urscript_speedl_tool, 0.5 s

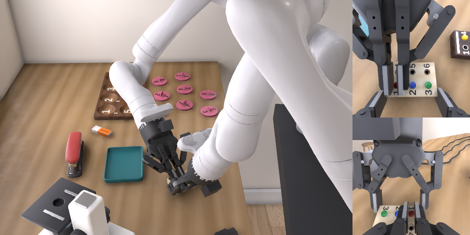R -5 694 729, 43 47 -77, -87 0 -49, 8. L 30 712 708, -25 87 44, 87 0 49, 74. Camera 733, 0 58 81, 100 1 0

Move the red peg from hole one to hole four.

speedl(in_tool([0.029, 0.000, -0.018, 0.00, 0.00, 0.00]), a=5) # right
rq_move(255) # right
speedl(in_tool([0.000, 0.000, 0.000, 0.00, 0.00, 0.00]), a=5) # left
rq_move(62) # left
